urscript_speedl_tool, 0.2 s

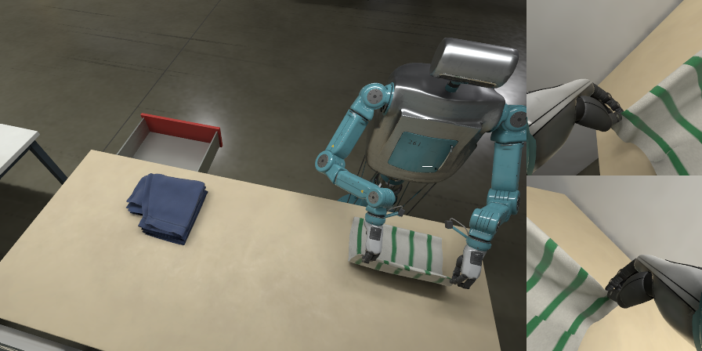R 373 999 403, -3 99 -11, -24 -11 -96, 0, tips 14 47 121, 22 54 125, 4 55 125. L 650 998 324, -3 99 -11, 25 11 96, 0, tips 17 -49 121, 24 -56 126, 3 -52 124. Base. Camera 1951, 0 80 60, 100 -1 0

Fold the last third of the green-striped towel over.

speedl(in_tool([0.000, -0.097, -0.039, -0.09, -0.01, 0.00]), a=5) # right
rq_move(255) # right
set_thumb([0.000, 0.000, 0.000]) # right
set_index([0.000, 0.000, 0.000]) # right
set_middle([0.000, 0.000, 0.000]) # right
speedl(in_tool([0.000, 0.096, -0.036, 0.09, 0.03, 0.00]), a=5) # left
rq_move(255) # left
set_thumb([0.000, 0.000, 0.000]) # left
set_index([0.000, 0.000, 0.000]) # left
set_middle([0.000, 0.000, 0.000]) # left
set_base([0.000, 0.000, 0.00])
